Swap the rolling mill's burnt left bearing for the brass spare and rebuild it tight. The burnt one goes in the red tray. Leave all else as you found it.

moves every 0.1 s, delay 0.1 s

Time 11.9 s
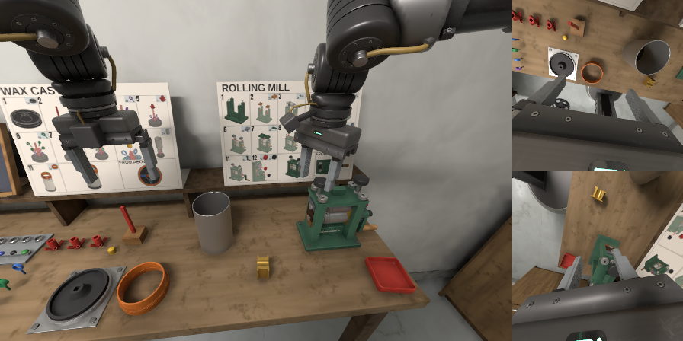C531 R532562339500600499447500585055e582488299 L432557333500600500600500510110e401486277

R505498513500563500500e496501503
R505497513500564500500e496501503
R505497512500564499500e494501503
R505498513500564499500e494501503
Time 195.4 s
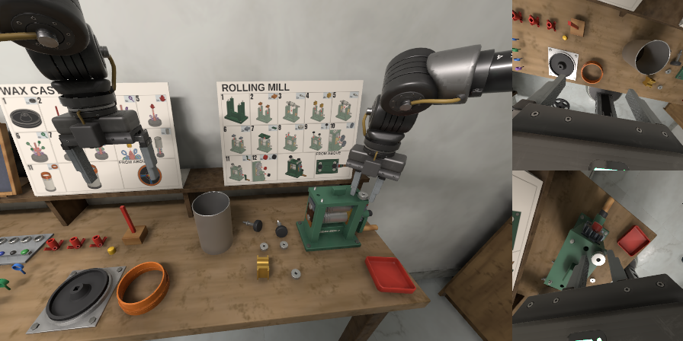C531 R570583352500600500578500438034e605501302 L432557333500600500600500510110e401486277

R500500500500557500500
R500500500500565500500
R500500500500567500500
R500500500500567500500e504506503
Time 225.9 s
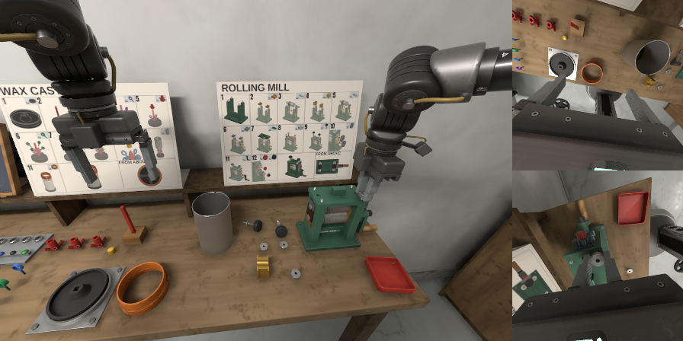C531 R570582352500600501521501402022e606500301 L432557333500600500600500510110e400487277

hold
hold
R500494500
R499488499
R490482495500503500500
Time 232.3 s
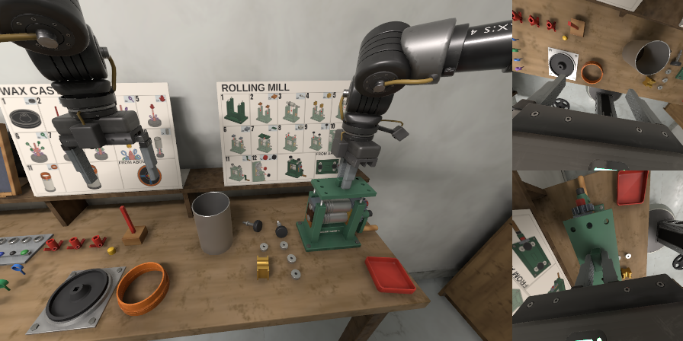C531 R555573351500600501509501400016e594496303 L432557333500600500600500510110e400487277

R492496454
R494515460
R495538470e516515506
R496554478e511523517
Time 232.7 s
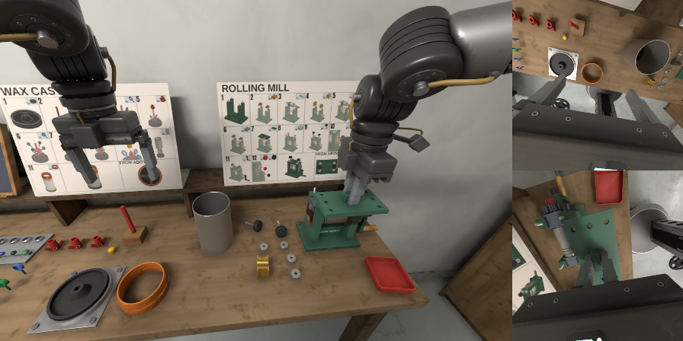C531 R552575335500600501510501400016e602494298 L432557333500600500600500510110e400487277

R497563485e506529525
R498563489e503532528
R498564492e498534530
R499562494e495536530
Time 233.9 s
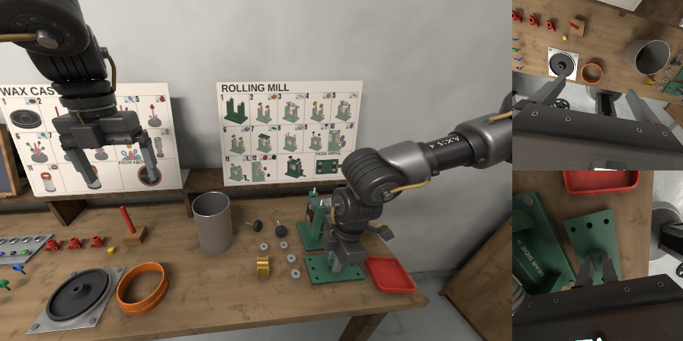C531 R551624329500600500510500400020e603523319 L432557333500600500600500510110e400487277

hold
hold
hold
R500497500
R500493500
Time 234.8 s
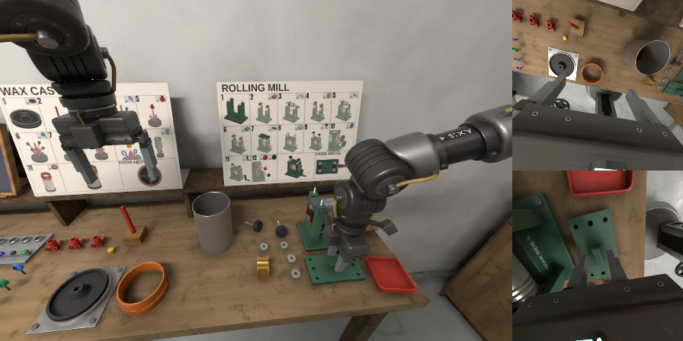C531 R551617329500600501509501400034e604520317 L432557333500600500600500510110e400487277

R503446507
R505444513
R510448523
R513455532
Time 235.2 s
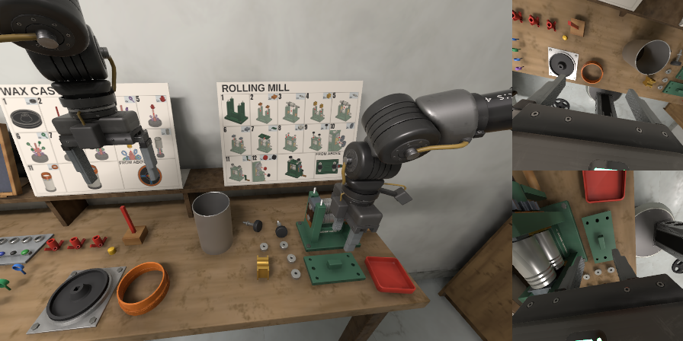C531 R552597332500600501510501400052e607510309 L432557333500600500600500510110e400487277

R518466541e492486493
R520477547
R520488546
R517496540
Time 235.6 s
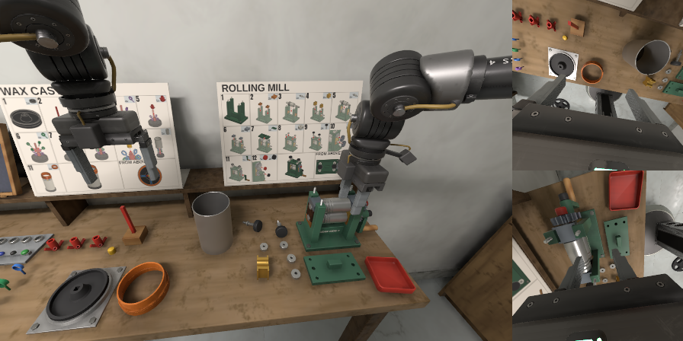C531 R560584350499600500510500400052e604504306 L432557333500600500600500510110e400487277

R512503527
R507507515
hold
R501503502
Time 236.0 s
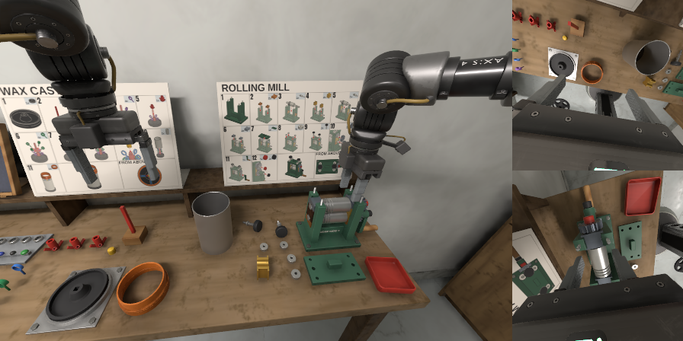C531 R563585358500600500510500400052e601505308 L432557333500600500600500510110e400487277

hold
hold
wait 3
R499504499
R499508499
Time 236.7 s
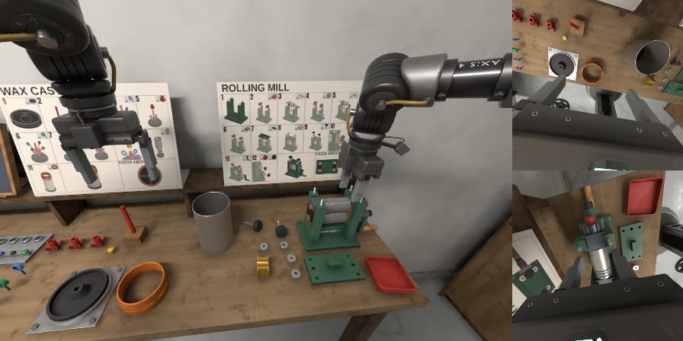C531 R563586358500600501510501400052e601506309 L432557333500600500600500510110e400487277

R500515500
R501518500
R502516500
R502510500
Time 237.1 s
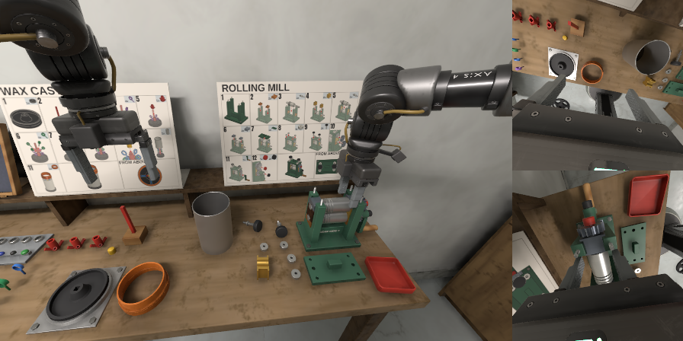C531 R564591358500600500510500400052e602509310 L432557333500600500600500510110e400487277

R501505500
hold
hold
R500500500500499500460
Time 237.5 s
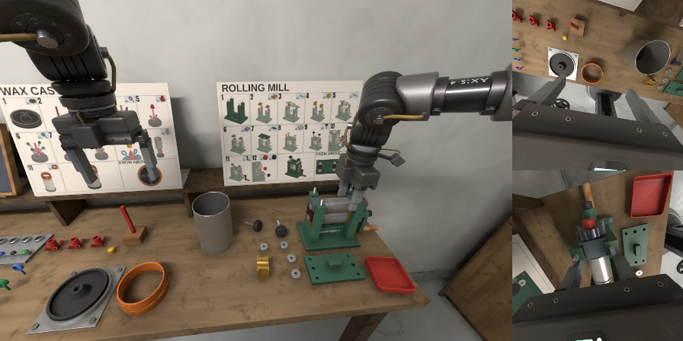C531 R564593358500600500510500400052e603510311 L432557333500600500600500510110e400487277

R500500500500500500460
R500499500500500500460
R500499500500500500490
R500499500500500500490
R500500500500500500490
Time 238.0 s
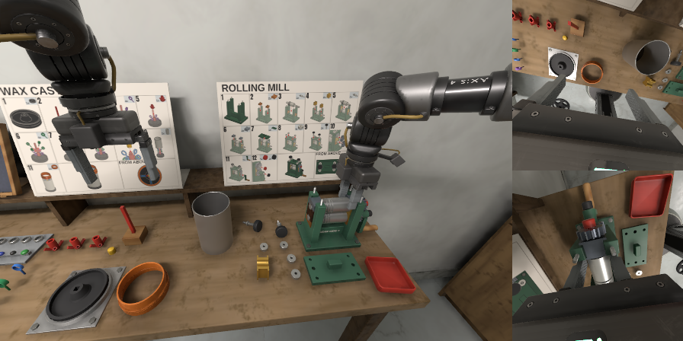C531 R564593358500600500510500400041e603510311 L432557333500600500600500510110e400487277

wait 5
R500490499
R500480500
R500467500
R500461498
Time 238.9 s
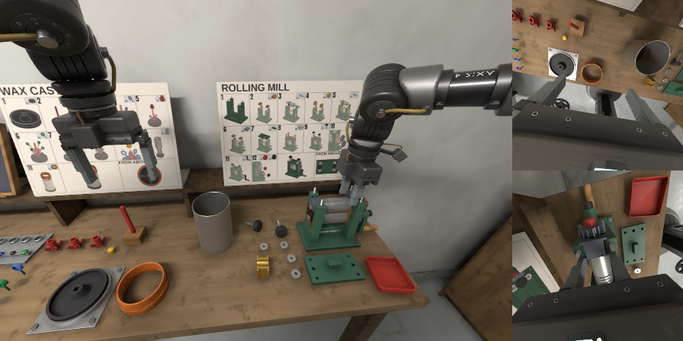C531 R564589358500600500510500400041e603508310 L432557333500600500600500510110e400487277

R497465489e494478484
R494476478e499478480
R491489462e509482477
R488499452e517490479
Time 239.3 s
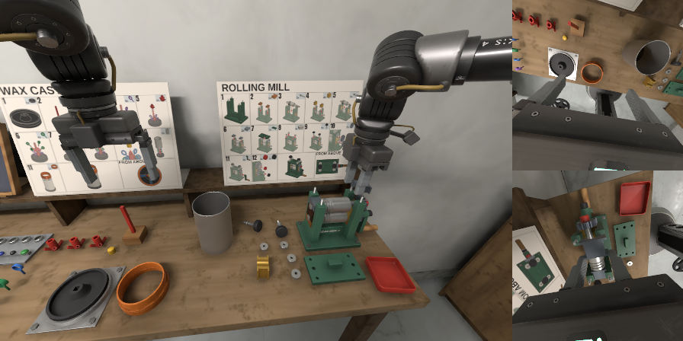C531 R563577353500600501510501401041e601501304 L432557333500600500600500510110e401487277

R488516450e521502488
R489532456e519513500
R492548467e516525513
R494559477e510532522
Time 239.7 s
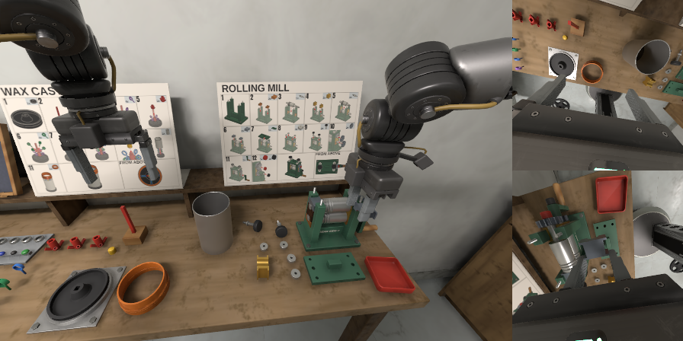C531 R558584335500600501510501401041e608500300 L432557333500600500600500510110e400487278

R496565486e504535527
R497565491e499535528
R498556494
R499545497
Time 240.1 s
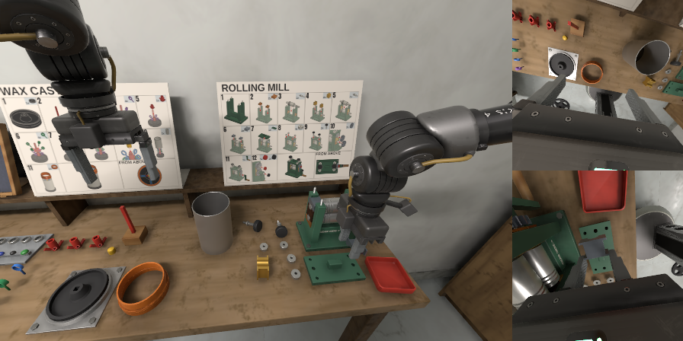C531 R557609330500600500510500400041e610513309 L432557333500600500600500510110e400487277

R500532499
R501522500
R500513500
R500508499500500500511
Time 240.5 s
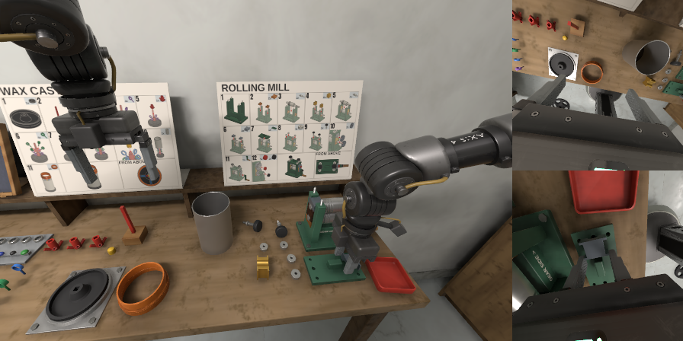C531 R557621329500600500510500400041e609522315 L432557333500600500600500510110e400487277

hold
R500502500
hold
hold
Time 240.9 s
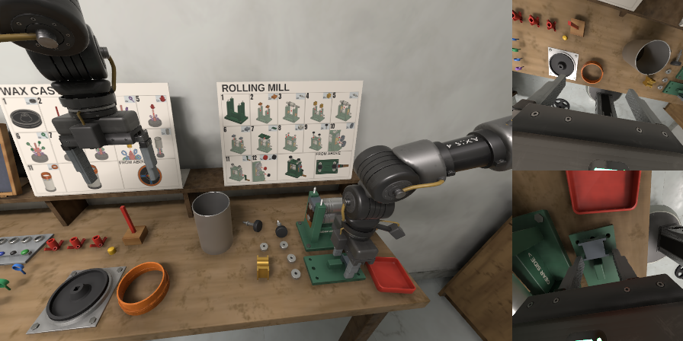C531 R557623329500600500510500400052e609524316 L432557333500600500600500510110e400487277

hold
R500497499
R500493500
R500486500
R500478500
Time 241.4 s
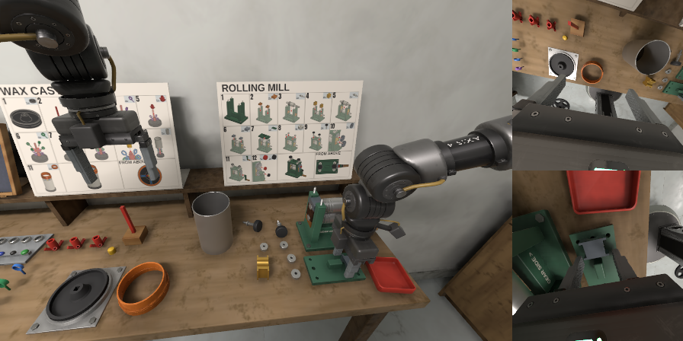C531 R557622329500600500510500400052e609523316 L432557333500600500600500510110e400487277

R499464500e501475484
R499451501e500468479
R497442503e499464476
R495439505e496466477
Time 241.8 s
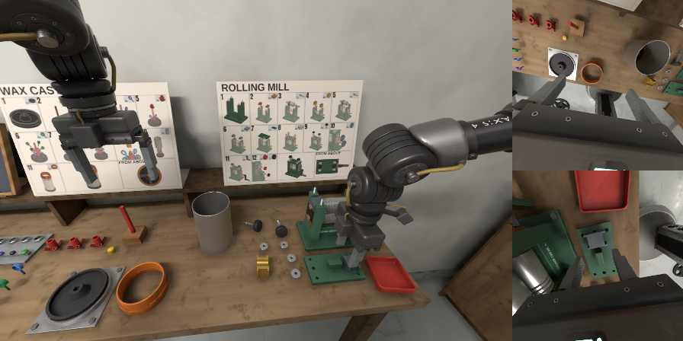C531 R556606330500600500510500400052e610511308 L432557333500600500600500510110e400487277

R491440511e489467480
R487443516
R481453524
R475465531
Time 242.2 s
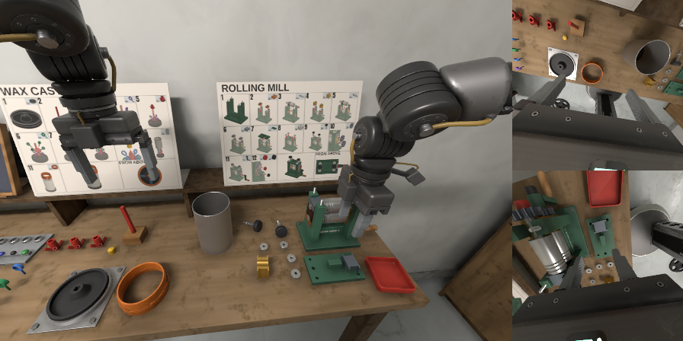C531 R553586333500600500510500401052e606502302 L432557333500600500600500510110e400487277

R469483539
R466498543
R470513539
R476522530
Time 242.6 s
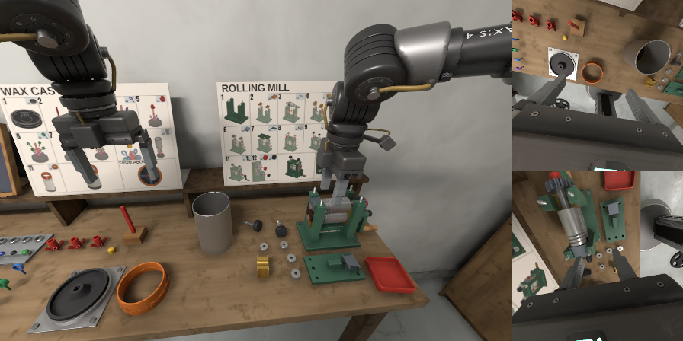C531 R543577347500600500510500400052e591498307 L432557333500600500600500510110e400487277

R487523518
R495519508
R499511502
hold
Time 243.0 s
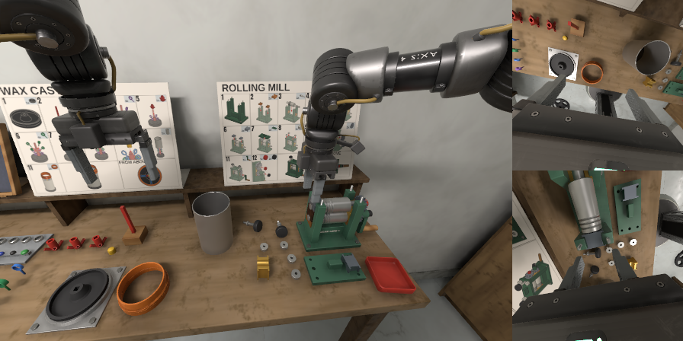C531 R536584355500600500510500400052e582503314 L432557333500600500600500510110e400487277

hold
R500500500
hold
hold
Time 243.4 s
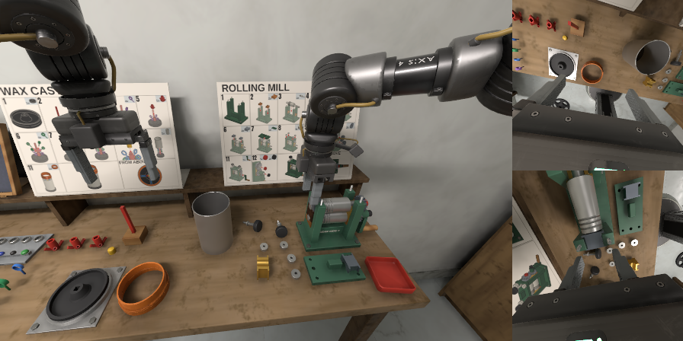C531 R536585355500600500510500400052e583503314 L432557333500600500600500510110e400487277

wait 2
R500504500
R501508500
R502515500
R502518500e503507504
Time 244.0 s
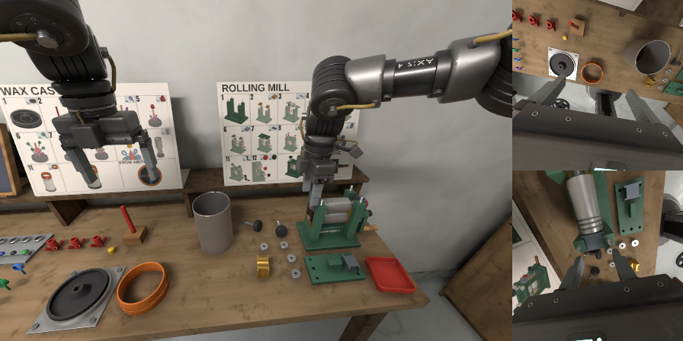C531 R536587355500600500510500400052e583504315 L432557333500600500600500510110e400487277

R502516500
R502510500
hold
R501502500500500500460
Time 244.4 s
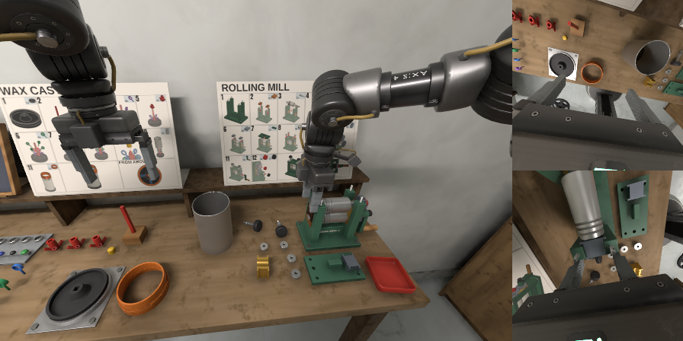C531 R537592355500600500510500400052e584506316 L432557333500600500600500510110e401487277

R501502500500499500460
R501501501500500500460
R501501500500500500490
R501501500500500500490
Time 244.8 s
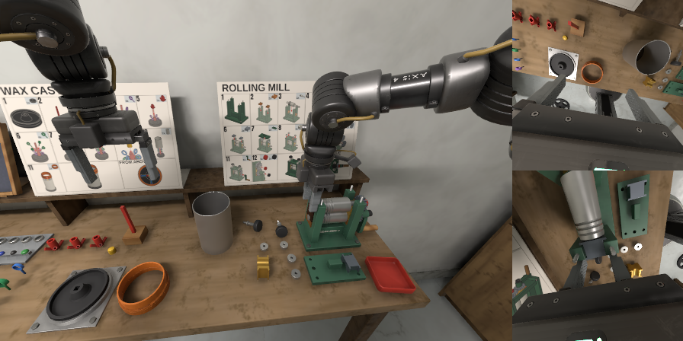C531 R537593355500600500510500401041e584507317 L432557333500600500600500510110e401487277

R501501500500500500490
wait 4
R501496500
R500491500
R500481500
R500473499
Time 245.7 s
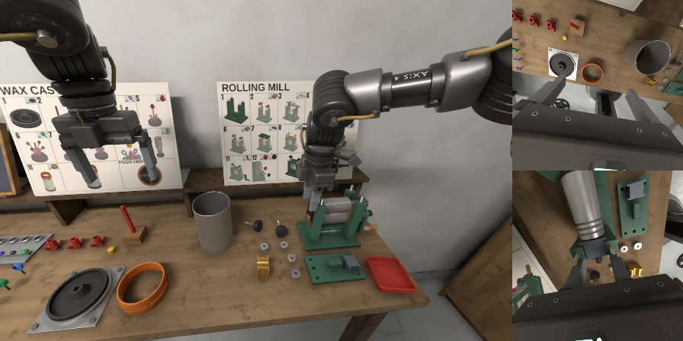C531 R537592355500600500510500400041e584506316 L432557333500600500600500510110e401487277

R500467499
R500469497
R500474490
R498482479
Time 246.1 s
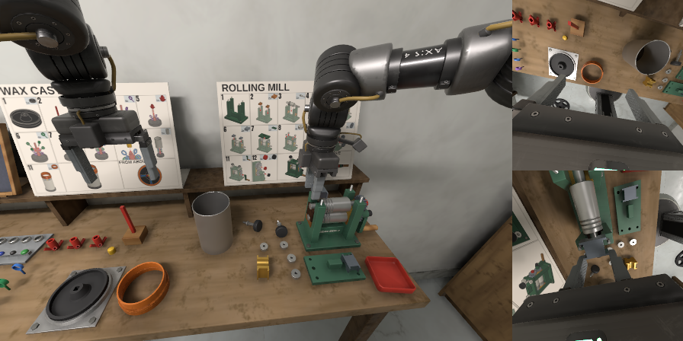C531 R537581355500600500510500400041e583500312 L432557333500600500600500510110e401487277

R497493463
R496503451
R497520451500499500500e520503496
R497536457
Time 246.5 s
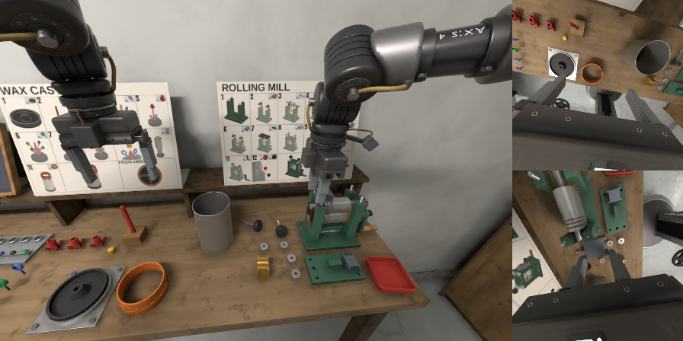C531 R536577343500600501510501400041e588497308 L432557333500600500600500510110e401487277

R497552469
R498560479
R498565487e495535528
R499564491e492536528
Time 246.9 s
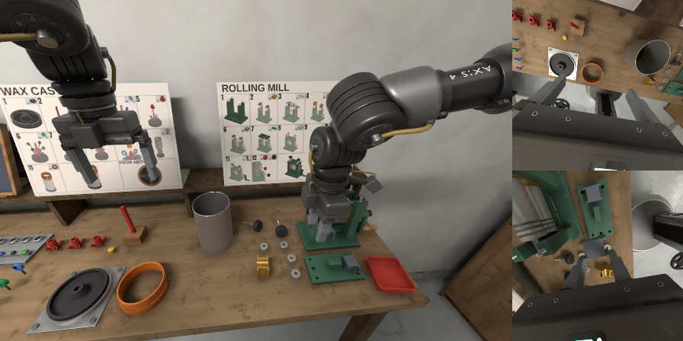C531 R535595330500600500511500401041e591505313 L432557333500600500600500510110e400487277

R500555494e491533524
R500543497e493528518
R500528499
R500517500
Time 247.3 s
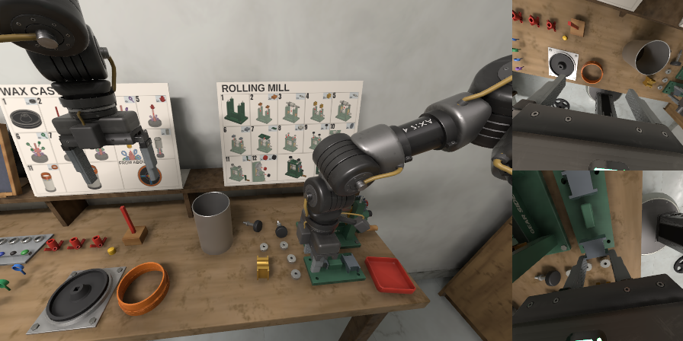C531 R534617327500600500511500401041e588518322 L432557333500600500600500510110e400487277

R500508500
R500505500500500500511
hold
R500502500
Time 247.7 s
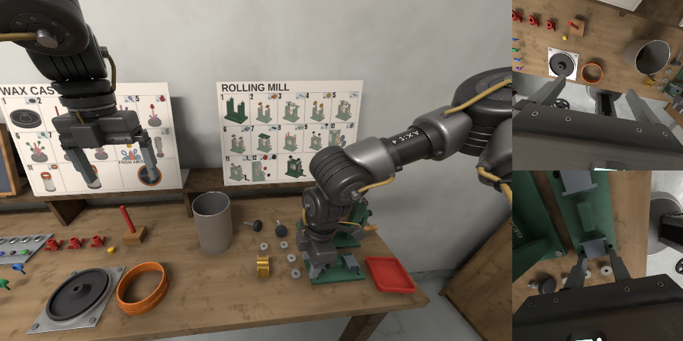C531 R534622327500600500511500401041e588521324 L432557333500600500600500510110e400487277

hold
hold
hold
hold
hold
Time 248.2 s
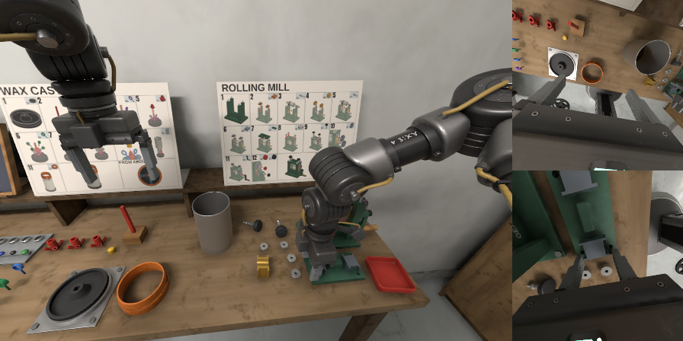C531 R534622327500600500511500401052e587522324 L432557333500600500600500510110e400487277

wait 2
R500497500
R500493500
R500486499
R500478499500500500504
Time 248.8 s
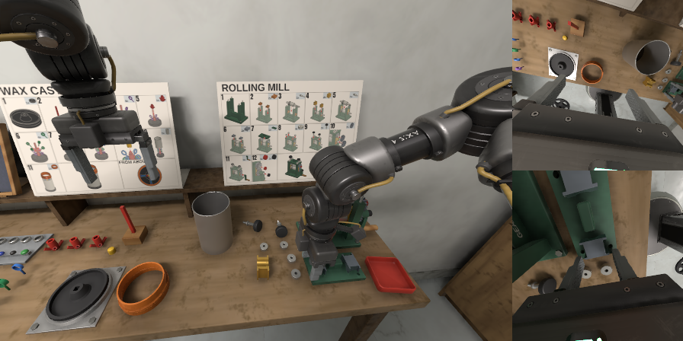C531 R534621327500600500511500401052e588521324 L432557333500600500600500510110e400487277

R501462501
R502447502
R504436506e511460470
R507435509e510461468
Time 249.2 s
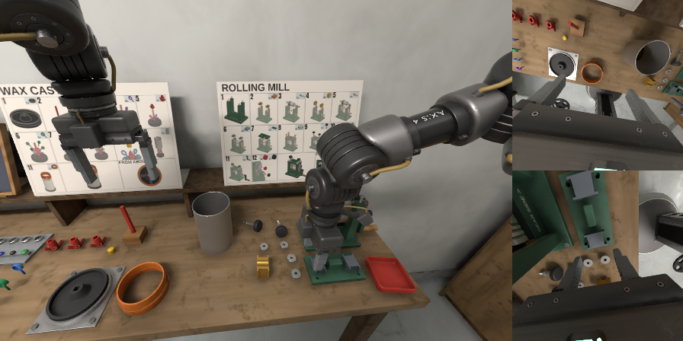C531 R535608327500600500511500401056e591512318 L432557333500600500600500510110e401487277

R513438517
R520447525
R528465536
R534484544
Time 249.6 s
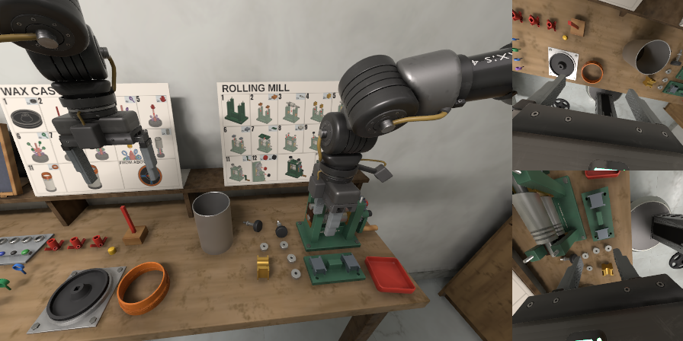C531 R539584334500600500511500401056e595500307 L432557333500600500600500510110e401487277

R538505549
R537518548
R530530538
R520536526
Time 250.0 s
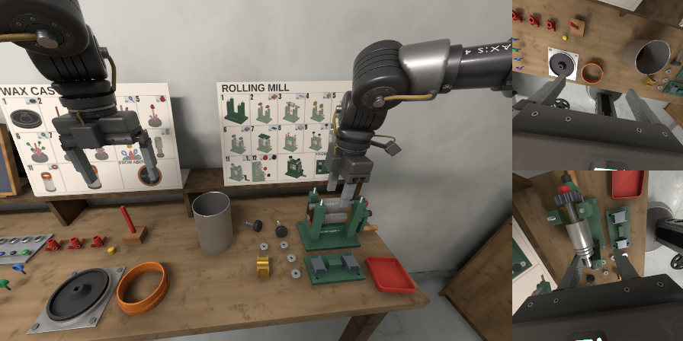C531 R552582351499600499511499401056e598502308 L432557333500600500600500510110e400487277

R510535512e503517512
R504528504
R500520500
R500514500
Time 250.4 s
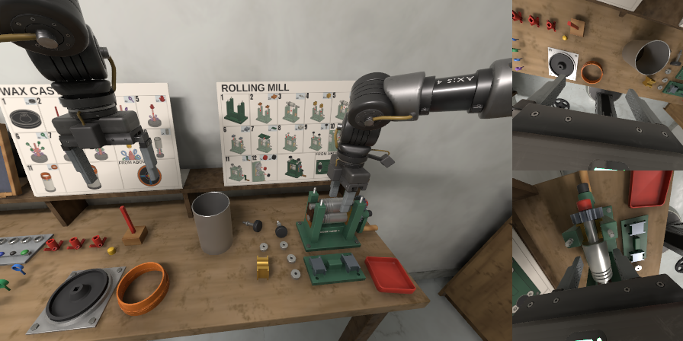C531 R558596357500600500511500401056e599510313 L432557333500600500600500510110e400487277

R500509500
R500506500500501500460
R500503500500501500460
R500501500500500500460
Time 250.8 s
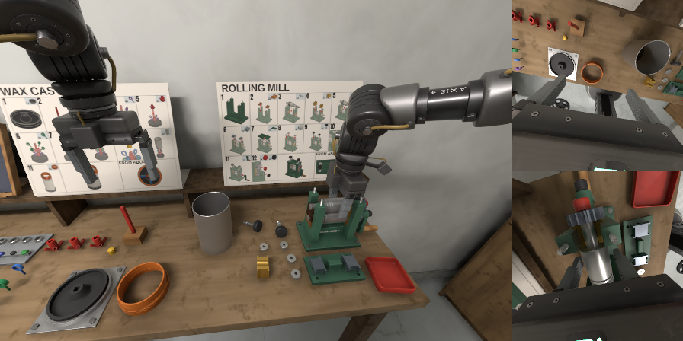C531 R558599357500600500510500401056e599512314 L432557333500600500600500510110e400487277

R500500500500500500460
R500500500500500500490
R500500500500500500490
R500500500500500500490
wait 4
R500496500
R500490500
R500480500
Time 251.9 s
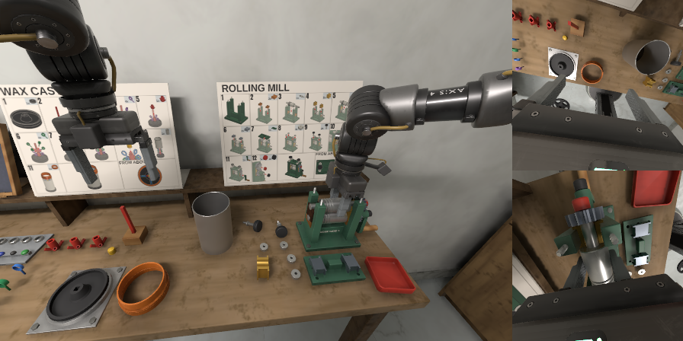C531 R558599358500600500510500400041e599512314 L432557333500600500600500510110e400487277

R499470500
R499464499
R498460498
R494459496501503500500
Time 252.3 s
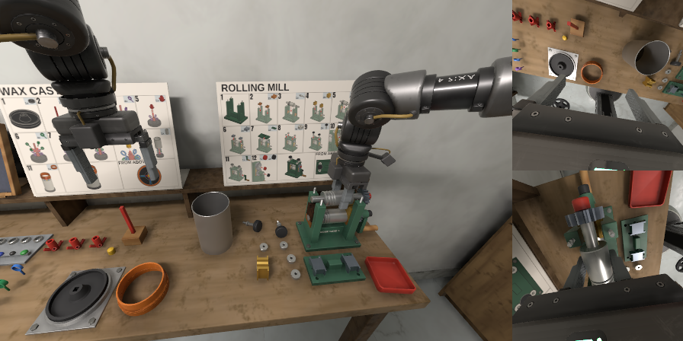C531 R558591357500600500510500400041e598507311 L432557333500600500600500510110e400487277

R487459493501507500500
R474468487500516500500e481480490
R461478481500524500500e476482493
R450491476500532499500e475489500
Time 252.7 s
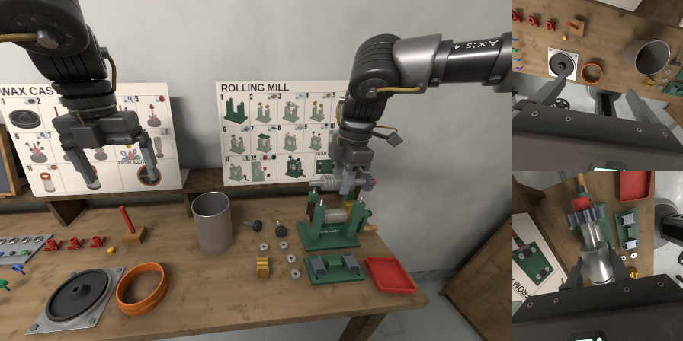C531 R553577355499600500500500400041e594500307 L432557333500600500600500510110e400487277

R445499474500536500500e475497507
R445507473500538500500e473503512
R446512473500539500500e469501509
R445515472500539500500e465502510
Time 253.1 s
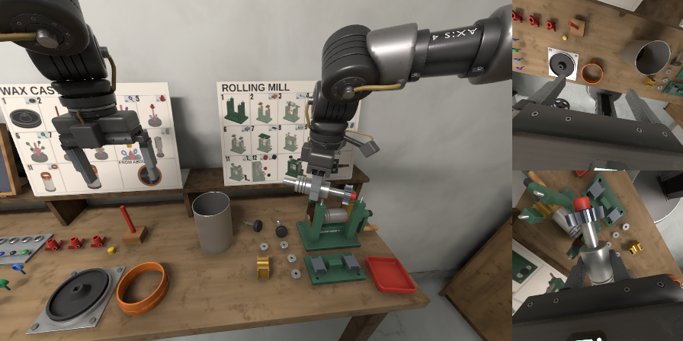C531 R533577346500600500455500411041e584498309 L432557333500600500600500510110e401487277

R445517473500539501500e463506512
R446519473500538501500e462512515
R448523474500539501500e459516516
R450527475500539500500e456520516
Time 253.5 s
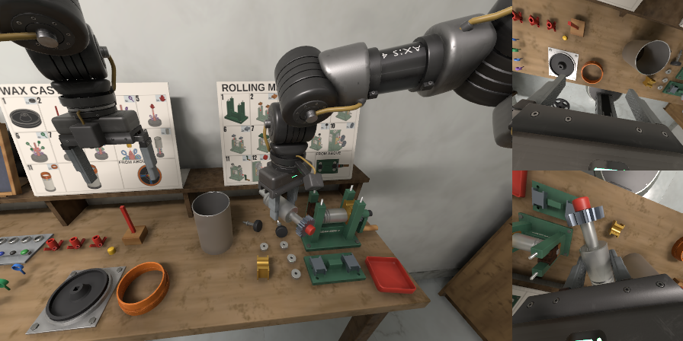C531 R512585336500600500416500446041e570501314 L432557333500600500600500510110e401487277

R453531477500539500500e456524516
R456536479500539501500e457529515
R461542481500539501500e459533515
R469547484500536500500e464537514
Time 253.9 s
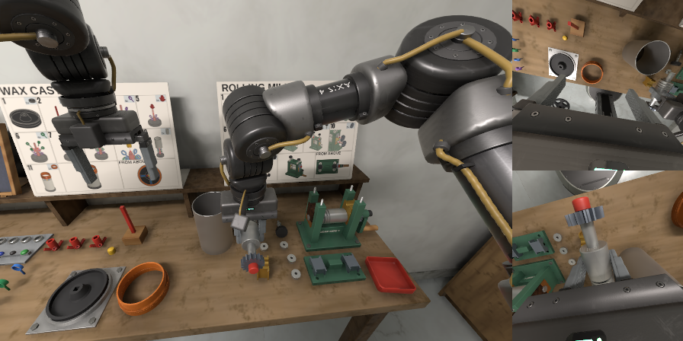C531 R494598327500600500400500496041e553510321 L432557333500600500600500510110e401487277

R477548488500532500500e470538513
R487543493500522501500e480534511
R494535497500513501500e489527509
R499524499e494519506
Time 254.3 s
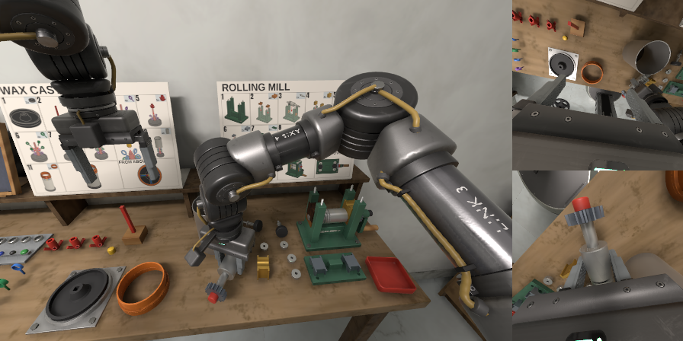C531 R484617322500600500407500537041e541525326 L432557333500600500600500510110e401487277

R501515499e496512503
R501508499e498506501
R501507499500500500515e500503501
hold
